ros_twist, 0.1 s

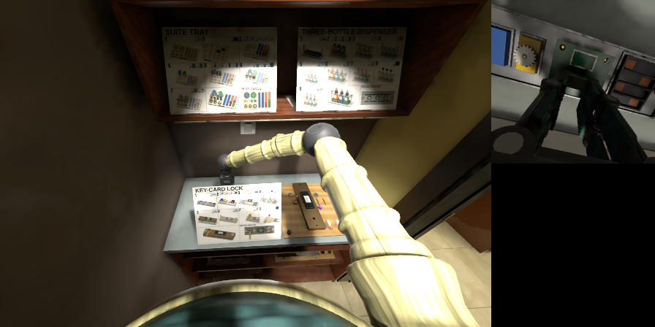R 799 70 56, 0 0 -100, 0 -100 0, 23. Base. Camera 135 -4 847, 76 -3 -65, -5 -100 0

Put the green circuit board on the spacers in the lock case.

twist: {linear: {x: -0.006, y: -0.002, z: -0.025}, angular: {x: 0.00, y: 0.00, z: 0.00}}
gripper: {position: 0.014}
cmd_vel: {linear: {x: 0.000, y: 0.000}, angular: {z: 0.00}}
